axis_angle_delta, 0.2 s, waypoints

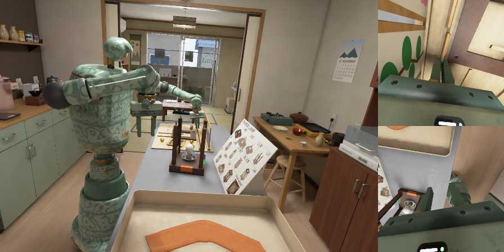R 419 -418 1120, 0 0 -100, -86 -51 0, 40. L 542 433 900, 12 2 -99, -98 -17 -13, 5. Base. Camera 678 -1165 1405, -12 95 -30, 99 15 7

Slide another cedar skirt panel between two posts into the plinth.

right position: 0.0 0.0 0.0
left position: 0.0 0.0 0.0; rotation: 0.81 -0.58 -0.02 0.5; gripper: 0.6
base: 0.0 0.0 0.0
